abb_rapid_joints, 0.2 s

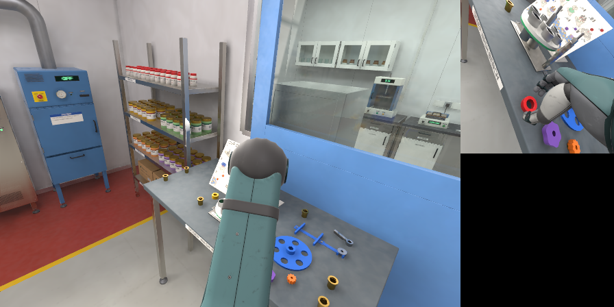R joints 39 39 122 -17 0, 465 -307 33, 0 0 -100, 77 -63 0, 51, tips 15 13 124, 21 80 125, 4 80 125. Torso joints 718. Base. Camera -26 43 729, 81 -42 -40, -44 -90 5
MoveAbsJ [38.9,38.6,121.9,-17.4,0.4], vmax, fine, tool0;
g_MoveTo 51.4;
Set_thumb [15.1,13.4,124.3];
Set_index [21.0,79.6,125.4];
Set_middle [4.0,79.8,125.3];
Set_torso [717.8];
Set_base [0.0,0.0,0.0];

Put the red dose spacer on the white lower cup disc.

MoveAbsJ [39.0,40.7,121.3,-19.1,0.3], vmax, fine, tool0;
g_MoveTo 43.4;
Set_thumb [15.1,17.8,124.3];
Set_index [21.0,74.8,125.4];
Set_middle [4.0,75.0,125.2];
